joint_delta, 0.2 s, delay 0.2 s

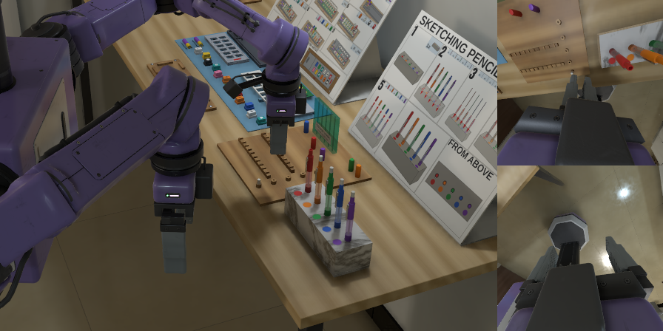R joints 155 59 55 130 -16 -110 96, 341 -202 246, 0 0 -100, 0 -100 0, 94. L joints 107 55 77 109 -46 -112 91, 480 233 123, 0 7 -100, 3 -100 -7, 14. Torso joints 650. Base. Camera 442 -1065 953, -1 83 -56, 100 2 2

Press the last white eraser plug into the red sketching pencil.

R500500500501499500500500 L439556467558387568475500 B500500500
